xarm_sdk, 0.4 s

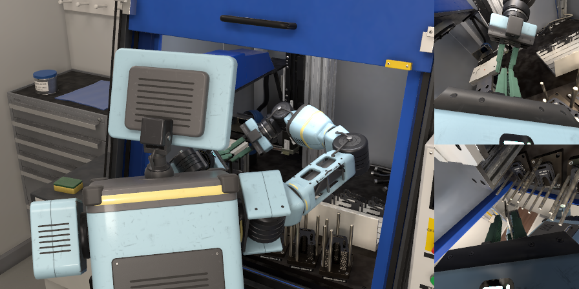R 507 -244 248, -1 83 -56, -60 -45 -66, 22. L 457 -220 272, 74 -62 -25, -60 -45 -66, 2. Base. Camera -1259 38 1083, 91 -12 -41, -14 -99 -2
right.set_servo_cartesian([507.4, -243.6, 247.9, -130.0, 30.3, -22.1])
right.set_gripper_position(172)
left.set_servo_cartesian([457.5, -219.6, 272.3, -111.0, -44.8, -114.6])
left.set_gripper_position(17)
base.move(0.0, 0.0, 0.0)

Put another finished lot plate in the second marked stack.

right.set_servo_cartesian([513.1, -274.6, 255.5, -132.3, 31.1, -25.8])
left.set_servo_cartesian([457.9, -217.3, 271.4, -110.7, -43.4, -115.3])
left.set_gripper_position(2)
base.move(0.1, 0.0, 0.0)
